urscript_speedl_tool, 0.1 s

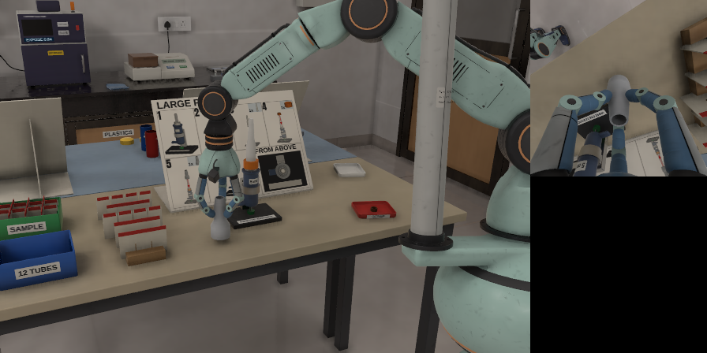R -95 478 1075, 0 100 0, -84 -1 54, 23, tips 0 -19 146, 17 10 146, -17 10 146. Base. Camera 555, 0 35 94, 100 -1 0

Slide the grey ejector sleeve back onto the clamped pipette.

speedl(in_tool([0.000, 0.000, -0.143, 0.00, 0.00, 0.00]), a=5)
rq_move(239)
set_thumb([0.000, 0.000, 0.000])
set_index([0.000, 0.000, 0.000])
set_middle([0.000, 0.000, 0.000])
set_base([0.000, 0.000, 0.00])
